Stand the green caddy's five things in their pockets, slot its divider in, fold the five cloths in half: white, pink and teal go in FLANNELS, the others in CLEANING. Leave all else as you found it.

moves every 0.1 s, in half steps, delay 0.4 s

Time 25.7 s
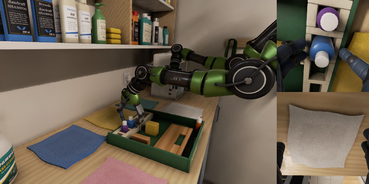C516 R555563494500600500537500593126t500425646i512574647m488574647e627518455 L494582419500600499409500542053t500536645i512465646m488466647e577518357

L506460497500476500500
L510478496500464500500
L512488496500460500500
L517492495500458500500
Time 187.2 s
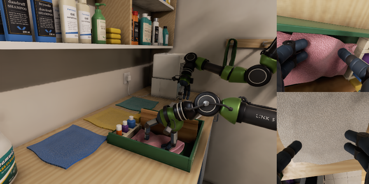C516 R570575485500600499557501582071t500455645i512544647m488543646e644529442 L518584382462591519415458532050t500534645i512467646m488467646e626535318

L510500496
L514500496i500500501
L515498495i500499501m500499501
L515498495
L515500495
L515500495i500498500m500498500
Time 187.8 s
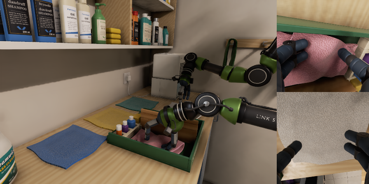C516 R570575485500600499557501582071t500455645i512544647m488543646e644529442 L519584382462591519415458532049t500534645i512468646m488468646e626535317

L515500495
L515500495i500497500
L515500495
L515500495
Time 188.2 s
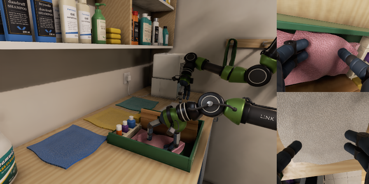C516 R570575485500600499557501582071t500455645i512544647m488543646e644529442 L521584382462591519415458532048t500534645i512468647m488468647e628534316

L515500494
Li500497500m500497500
L508500497
Li500496500
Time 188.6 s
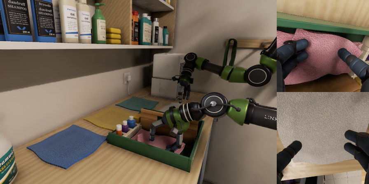C516 R570575485500600499557501582071t500455645i512544647m488543646e644529442 L523584381462591519415458532049t500534645i512468647m488468647e630534314

Li500496501
hold
Lm500497501
hold
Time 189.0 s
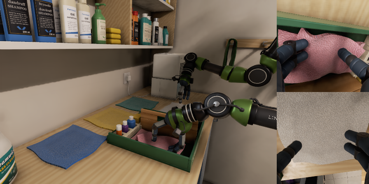C516 R570575485500600499557501582071t500455645i512544647m488543646e644529442 L525584381462591519415458532050t500534645i512467647m488467646e631534314

hold
R502496500500506500500 L502482500500500498500t500504500i500493500m500494500
R505494503500514500500 L502462502497500494500t500511500i500484500m500485500
R507494505500524500500 L501434506494500491500i500482499m500483499
R508492509500532500500 L500418512494500487500i500491499m500492499
R508492511500536500500 L502410528492502485500i500500499m500500499
R508490513500540500500 L507410543491502481500i500504500m500503500
R510494513502540500500 L514416563489504482500
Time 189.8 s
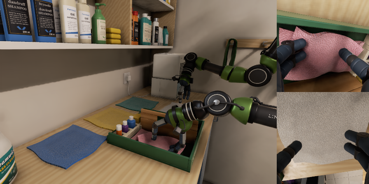C516 R570574485500600499563501578071t500455645i512544647m488543646e645530442 L525580381465592518414461532070t500542645i512455647m488455647e630534314

R512494514502542500500 L520426576491504483500
R512496514502542500500 L526442587491504483500m500501500
R512496514500542500500 L531456594491504483500
R512498514500542500500 L534474600491504483500
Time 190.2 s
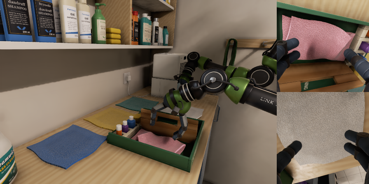C516 R571573487500600499576501565071t500455645i512544647m488543646e648531440 L526567386473595514411469534073t500545645i512454646m488455646e622535320

R513500516500542500500 L535488602492506485500
R513500518500542500500 L537498602492508487500
R513500520500542500500 L537504602494510487500
R515500520502542502500 L538506601494510487500
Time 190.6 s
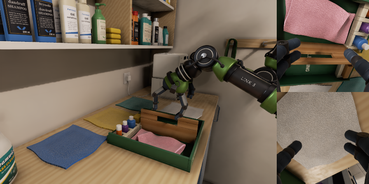C516 R573573490500600500590500544071t500455645i512544647m488543646e651532438 L530557400482598509410480538072t500545645i512455646m488456646e611534331

R515502520502542502500 L538510601494508487500
R515502518502542500500 L540510599494508487500
R513502518500540500500 L540514599494508489500
R513502518500540500500 L540518597496508490500
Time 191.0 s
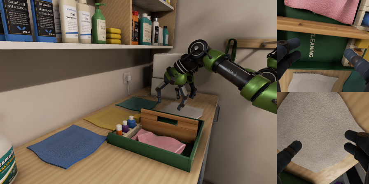C516 R575573494500600500598500518071t500455645i512544647m488543646e653532437 L537557420491600504410490544072t500545645i512455646m488456646e605532343

R513504518500542500500 L542522597497510494500
R513504516502542500500 L541528593499510496500
R514504514502542500500 L543534590
R514506514502542500500 L540544587502508500500
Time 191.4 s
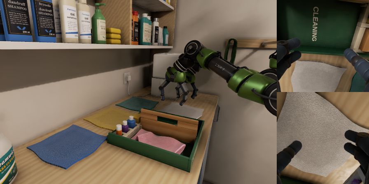C516 R577574497500600500600500496071t500455645i512544647m488543646e655533435 L543559435498600501412498547072t500545645i512455646m488456646e601527355

R514510514500542500500 L540552583502508500500
R512514514500542500500 L537560577502510500500
R510520511500540500500 L533568570502510500500
R507532505502532500500 L525572555
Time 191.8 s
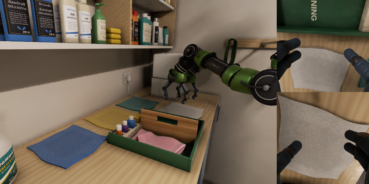C516 R579575500500600500596500472071t500455645i512544647m488543646e656533433 L550565451500600499414500551072t500545645i512455646m488456646e600523365

R504544499502520500500 L520572537502504502500
R502550498502510500500 L513562520502502502500
R502546498 L508550509
R502530498 L505530503
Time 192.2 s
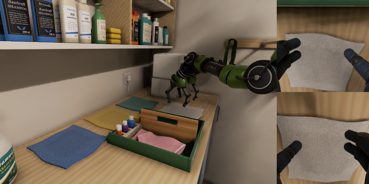C516 R581578502500600500586500450071t500455645i512544647m488543646e657534432 L556575464500600499417501556072t500545645i512455646m488456646e600517374

hold
hold
hold
hold
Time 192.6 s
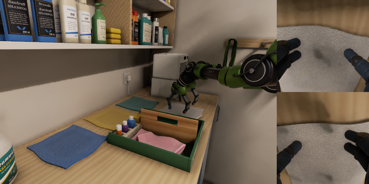C516 R581586503500600500583500444071t500455645i512544647m488543646e658534432 L558586469500600500418500557072t500545645i512455646m488456646e600515378

hold
hold
R499498496 L499498496
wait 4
R502502498 L501502496
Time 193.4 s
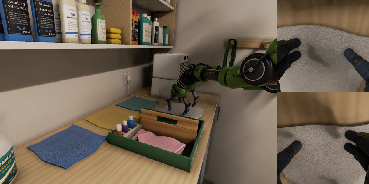C516 R581587503500600500583500444071t500455645i512544647m488543646e658534431 L558587469499600500418500557072t500545645i512455646m488456646e600515378

R502506498 L501506496
R502508498 L501508496
R502510498 L500510498
R500508498 L500510498
R500510498 L502510498
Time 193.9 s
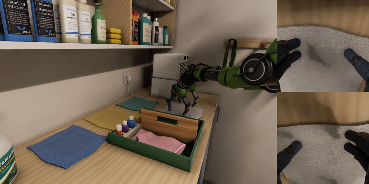C516 R581588502500600500583500444071t500455645i512544647m488543646e658534431 L558588468500600500418500557072t500545645i512455646m488456646e600515378

R500510498 L502508498
R501510496 L502508498
hold
hold
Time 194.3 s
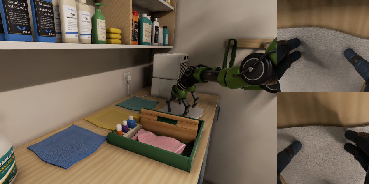C516 R581590503500600500583500444071t500455645i512544647m488543646e658534432 L558590469500600500418500557072t500545645i512455646m488456646e600514378

Rm500501500
hold
Rt500500501 Li500501501
Lm500501501
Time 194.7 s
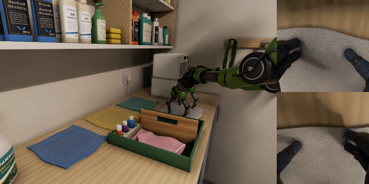C516 R581591502500600500583500444071t500455645i512544647m488543646e658534432 L558591469500600500418500557072t500545645i512456646m488456646e600514379

R502502498t500505500i500495500m500495500 Lt500495500i500505500m500505500
L500502498
Lt500495500m500505500
R500504498t500505500i500495500m500495500 Lt500495500i500505500m500505500
Rt500505500i500495500m500495500 L501504496t500495500i500505500m500505500
Rt500505500i500495500m500495500 Lt500495500i500505500m500505500
Rt500505500i500495500m500495500 L501504496t500495500i500505500m500505500
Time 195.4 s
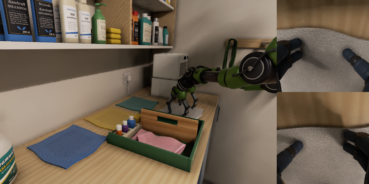C516 R581591502500600500583500444065t500459645i512541647m488541646e658534432 L558591469500600500418500557065t500541645i512459646m488459646e600514379

Rt500505500i500495500m500495500 Lt500495500i500505500m500505500
Rt500505500i500495500 Lt500495500i500505500m500505500
Rt500505500i500495500m500495500 Lt500495500i500505500m500505500
Rt500505500i500495500 Lt500495500i500505500m500505500
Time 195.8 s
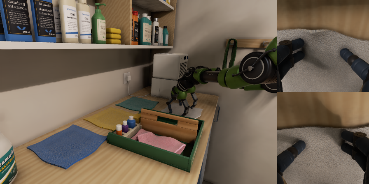C516 R581591502500600500583500444057t500463645i512537647m488537646e658534432 L558591469500600500418500557057t500537645i512462646m488463646e600514379

Rt500505500i500495500m500496500 Lt500495500i500505500m500505500
Rt500505500i500495500m500496500 Lt500495500m500505500
Rt500505500i500495500m500496501 Lt500495500i500505500m500505500
Rt500505500i500495500m500496501 Lt500495500m500505500
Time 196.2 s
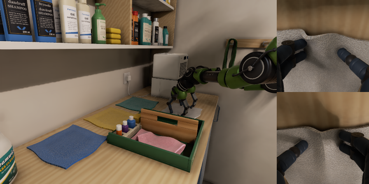C516 R581591502500600500583500444049t500467645i512533647m488534646e657534432 L558591469500600500418499557048t500532645i512467646m488466646e600514379

Rt500505500i500495500m500496500 Lt500495500i500504500m500505500
Rt500505500i500495500m500495500 L499506496t500495500i500504500m500505500
R502504498t500505500i500495500m500495500 Lt500495500i500504500m500505500
Rt500505500i500495500m500495500 L499504496t500495500i500504500m500505500
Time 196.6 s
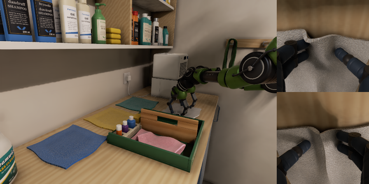C516 R581591502500600501583500444041t500472645i512529647m488531647e657534432 L558591469500600500418499557040t500528645i512471646m488470646e600514379

Rt500505500i500495500m500495500 Lt500495500i500504500m500505500
Rt500505500i500495500m500495500 Lt500495500i500504500m500505500
Rt500505500i500495500m500495500 Lt500495500i500504500m500505500
Rt500505500i500495500m500496500 Lt500495500i500504501m500505500
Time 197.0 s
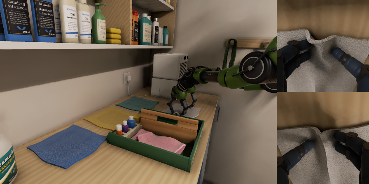C516 R581591502500600500583500444031t500477645i512525647m488527646e658534432 L558591469499600501418499557031t500523645i512475646m488474647e600513379

Rt500505500i500495500m500496500 Lt500495500i500504501m500505500
Rt500505500i500494500m500496500 Lt500495500i500504500m500506500
Rt500505500i500494500m500496500 Lt500494500i500506500m500506500
Rt500506500i500494500m500496501 Lt500494500i500506500m500506500
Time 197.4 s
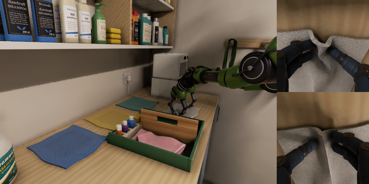C516 R581591502500600501583500444022t500482645i512520647m488522646e658534432 L558591469499600501418499557023t500518646i512479646m488477647e600514379

Rt500501499i500493499m500495500 Lt500499499i500506499m500507499
R502504498t500500499i500493499m500494500 L501506494i500507499m500507499
Ri500493499m500493499 Li500508499m500507499
Ri500494499m500496499 L501504494m500507499
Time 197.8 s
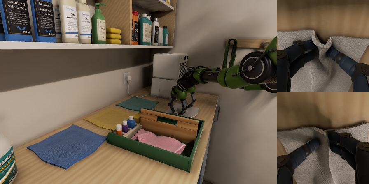C516 R581590502500600501583501444015t500485646i512515647m488520647e658534432 L558590469499600501418499557016t500515647i512482648m488481648e600514379

Ri500493499m500499499 Lt500499500i500502499m500507499
Rt500501500 Lm500507499
Ri500494500 Lm500507499
Ri500498499m500499500 Lm500507499
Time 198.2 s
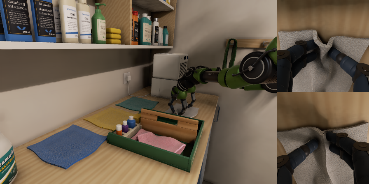C516 R581590502500600500583500444013t500484646i512511647m488517647e658534432 L558590469499600500418499557016t500517646i512484648m488484648e600514379

Rt500506498i500494497m500495499 Lt500495498i500504499m500504498
Rt500512495i500490495m500491497 Lt500490496i500508497m500507496
R502502498t500514494i500488495m500489496 Lt500486494i500511496m500510495
R502502498 L499504496t500487495i500511496
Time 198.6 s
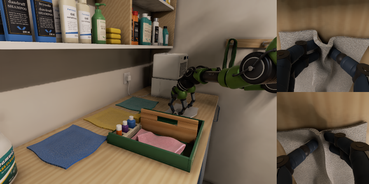C516 R581590502500600500583500444013t500483646i512509648m488517647e658534432 L558590469500600500418499557014t500517646i512484647m488488648e600514379

Rm500494498
R502502498
hold
R502504498
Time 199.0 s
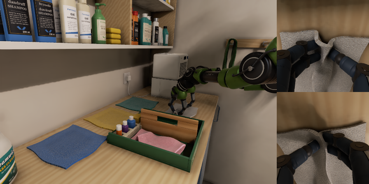C516 R581591502500600500583500444003t500489644i512506646m488511645e658534432 L558591469500600500418499557008t500513644i512485647m488490646e600514379

hold
L499506496
hold
L499504496
hold
R502506498
hold
R502504498
L501506496
